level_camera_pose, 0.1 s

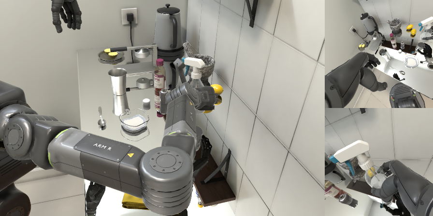R 115 524 855, -19 63 76, 96 -3 26, 54, tips 16 15 124, 22 82 125, 4 84 125, -12 82 122, -27 79 109. L -281 279 860, 6 97 -22, -37 -18 -91, 62, tips 15 -8 124, 21 -85 126, 4 -86 125, -12 -86 122, -28 -93 108. Camera 622, 0 55 83, 100 0 0
R529631464481563576596497526054t500500500i500500500m500500500r500500500l500500500 L430570465506597478463482409062t500500500i500500500m500500500r500500500l500500500

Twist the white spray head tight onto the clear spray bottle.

R515629466471571564588494546039t502539488i499476496m500487498r501493499 L438574469517592466473471408054t500494500i500503500m500501500r500504500l501508501
